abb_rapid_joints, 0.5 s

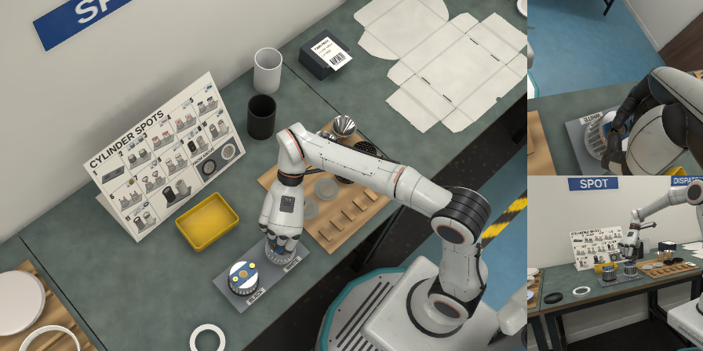R joints -7 13 96 -1 108 -156, 487 167 86, 1 0 -100, -53 85 0, 0, tips 24 51 154, 26 79 156, 9 62 97, -14 57 87, -30 57 78. Torso joints 325. Base. Camera 214 678 1566, 26 -36 -89, -76 -65 4
MoveAbsJ [-7.2,12.8,96.0,-1.4,107.7,-155.6], vmax, fine, tool0;
g_MoveTo 0.0;
Set_thumb [24.1,51.4,153.8];
Set_index [26.0,79.2,155.6];
Set_middle [9.5,62.0,97.2];
Set_ring [-13.7,56.9,86.6];
Set_little [-29.7,56.8,78.0];
Set_torso [325.2];
Set_base [0.0,0.0,0.0];

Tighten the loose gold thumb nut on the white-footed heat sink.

MoveAbsJ [-4.2,3.4,107.7,13.8,86.7,-128.2], vmax, fine, tool0;
Set_thumb [25.4,59.0,150.7];
Set_index [27.0,71.7,151.8];
Set_middle [9.5,62.1,90.5];
Set_ring [-14.6,58.6,80.3];
Set_little [-29.9,58.5,73.2];
